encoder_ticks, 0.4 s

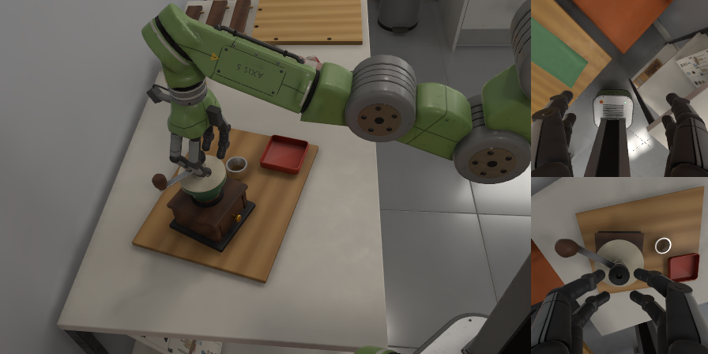R joints 49 15 83 14 121 147 -132, 415 -576 206, 0 0 -100, -91 -42 0, 39, tips 18 -27 147, 18 28 146, -18 23 147, -18 -23 147. L joints -30 9 75 24 127 139 -113, 512 -57 146, 0 0 -100, 0 -100 0, 126, tips 18 74 147, 18 -74 147, -18 -74 147, -18 74 147. Torso joints 755. Base. Camera 644 -6 832, -35 -56 -76, -80 59 -7
2600,2221,2988,2210,3425,3715,545,39,18,-27,147,18,28,146,-18,23,147,-18,-23,147,1702,2153,2904,2325,3488,3634,763,126,18,74,147,18,-74,147,-18,-74,147,-18,74,147,755,0,0,2048

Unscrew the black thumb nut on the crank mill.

2586,2243,2917,2286,3379,3769,931,34,18,-25,146,18,24,146,-18,24,147,-18,-24,146,1702,2155,2905,2323,3486,3636,761,126,18,74,147,18,-74,147,-18,-74,147,-18,74,147,754,0,0,2048
